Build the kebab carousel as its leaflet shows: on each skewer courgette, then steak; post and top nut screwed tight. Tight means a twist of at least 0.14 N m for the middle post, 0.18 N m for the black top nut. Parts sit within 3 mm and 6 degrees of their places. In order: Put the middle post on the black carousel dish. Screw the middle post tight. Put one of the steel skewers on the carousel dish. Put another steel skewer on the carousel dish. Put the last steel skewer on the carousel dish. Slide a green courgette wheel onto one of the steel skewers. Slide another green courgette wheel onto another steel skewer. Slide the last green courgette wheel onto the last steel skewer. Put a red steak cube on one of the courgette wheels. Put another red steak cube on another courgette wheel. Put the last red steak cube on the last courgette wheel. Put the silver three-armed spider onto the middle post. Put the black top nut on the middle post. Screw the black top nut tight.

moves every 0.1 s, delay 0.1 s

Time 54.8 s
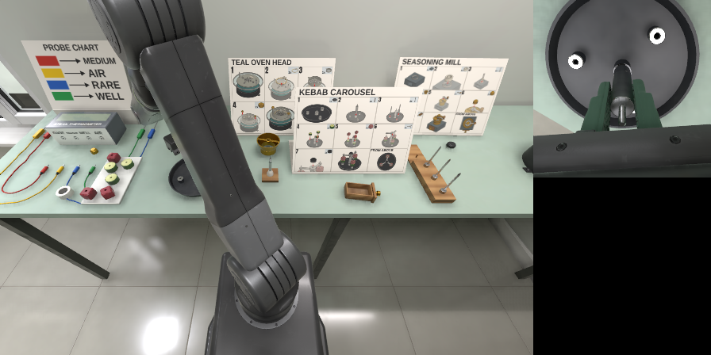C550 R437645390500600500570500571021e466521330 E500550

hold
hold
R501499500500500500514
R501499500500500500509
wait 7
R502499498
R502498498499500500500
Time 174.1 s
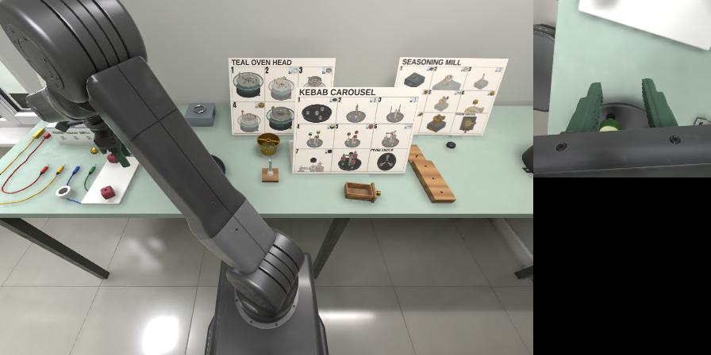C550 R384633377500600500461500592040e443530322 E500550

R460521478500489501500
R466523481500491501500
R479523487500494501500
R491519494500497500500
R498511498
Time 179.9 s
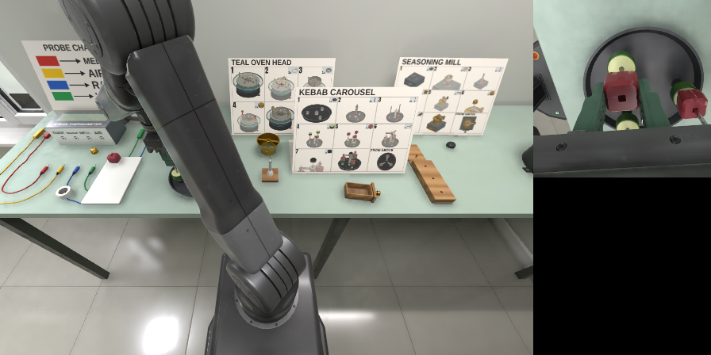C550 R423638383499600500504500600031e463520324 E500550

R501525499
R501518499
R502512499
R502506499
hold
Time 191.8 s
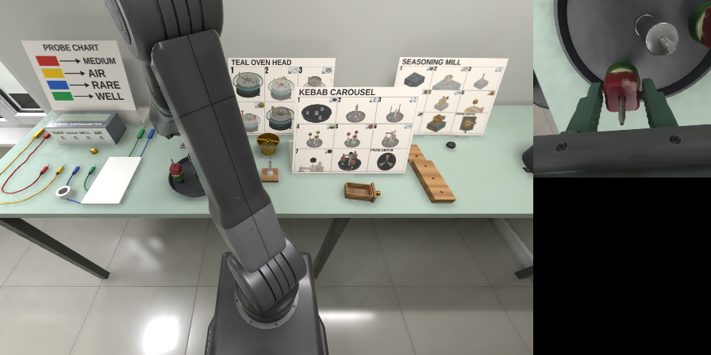C550 R450647381500600500504500600040e472518326 E500550

R501500499
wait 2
R501499500
R501495500e500495500
R500487499e499487500
R500479499e500480499
R501474499e502478498
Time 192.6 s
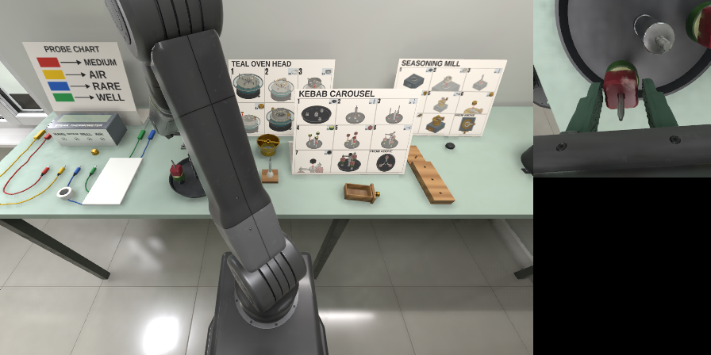C550 R450647381500600500504500600040e472517326 E500550

R501474500e502478497
R501478500e500479499
R501480499e499480501
R501483499e497481503
R500490500e497487504
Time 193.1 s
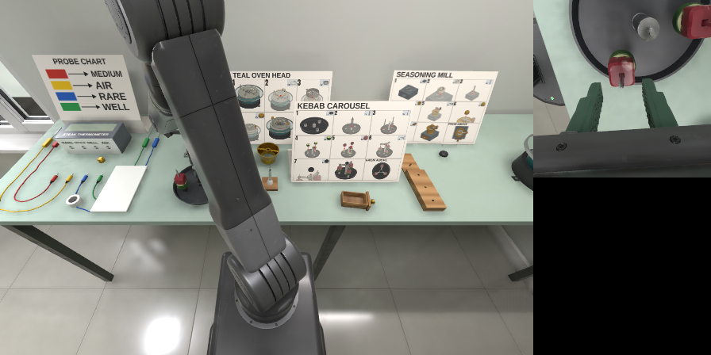C550 R450646381500600500504500600040e472516326 E500550

hold
R501500499
hold
hold
R500495509500502500506
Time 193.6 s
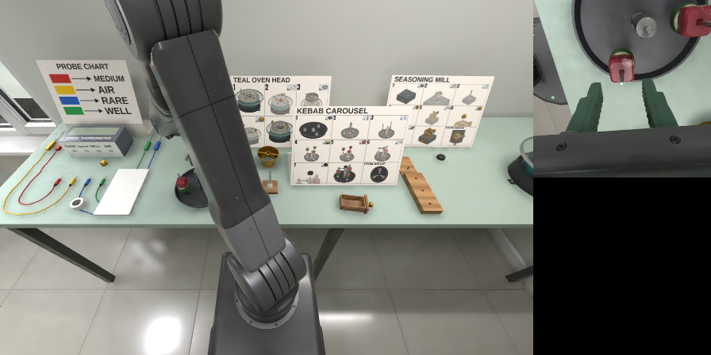C550 R450648381500600500504500600040e472518326 E500550

R500490520500504499500
R499486531500505499500
R498483539501506500500
R498481544501507500500
R499481545500507500500
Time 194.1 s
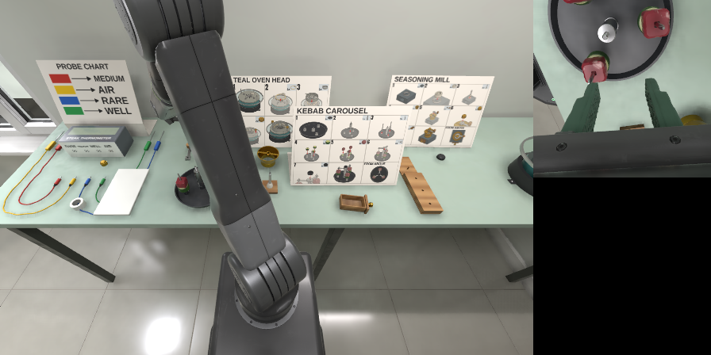C550 R449641397500600500512500599046e472521333 E500550

R498481545500508500500
R498481545500508500500
R498480544500507500500
R498480544501507500500
R498480545501508500500
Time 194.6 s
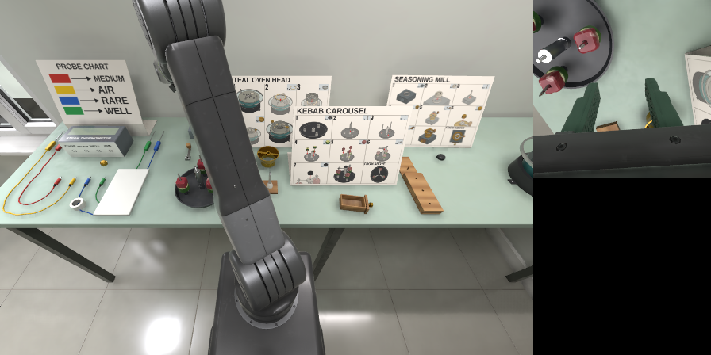C550 R448631422501600500526500596046e470528346 E500550

R498480545501508501500
R498480544500507501500
R498480543500507500500
R499482542501507500500
R499483538501506500500
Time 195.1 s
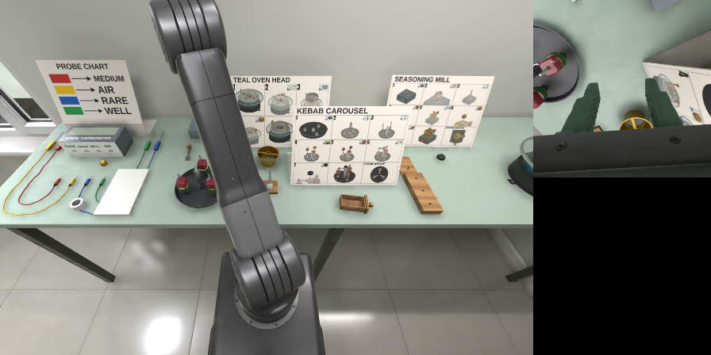C550 R446620447500600500540500592046e468541361 E500550

R499487528500505500500
R500491519500503500500
R500495509501502500500
hold
hold
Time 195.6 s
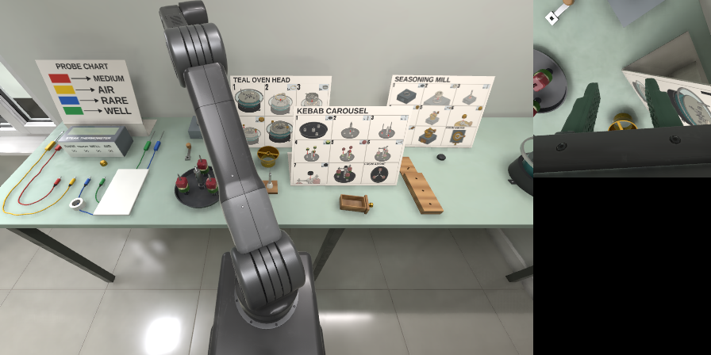C550 R446615458501600500546500589046e466549368 E500550

hold
R501499499
B500496500
B500488500
B501479500
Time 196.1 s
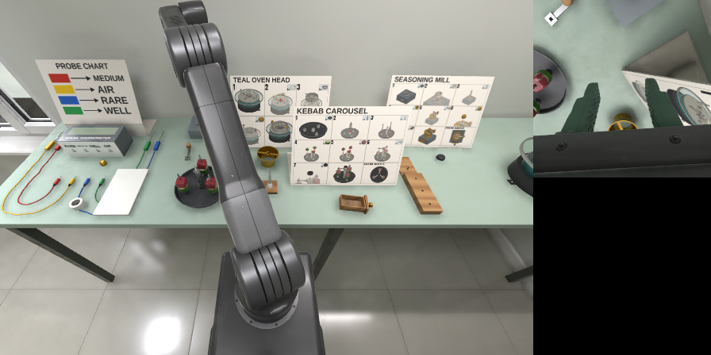C550 R446615458501600500546499589046e467549368 E500550

B501471500
B501464500
B501457500
B501451500
B501445500
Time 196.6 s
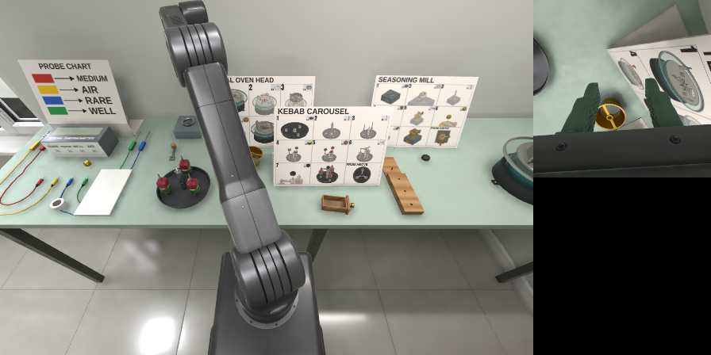C550 R446615458501600500546499589046e467549368 E500550

B502440500
B502436500
B502433500
B502431500
B502430500
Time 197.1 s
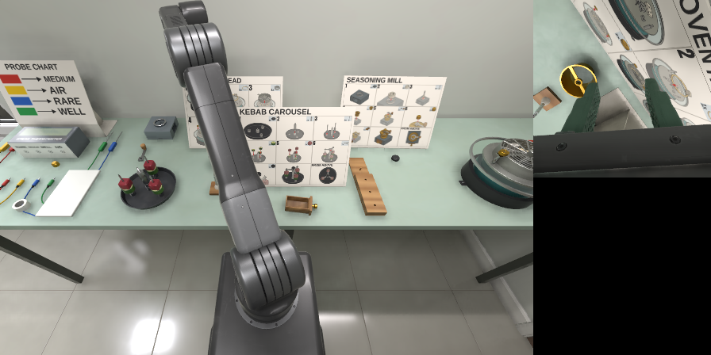C550 R446615458501600500546500589046e466549368 E500550

B501430500
B501431500
B502433500
R501499499 B502436500
B502440500
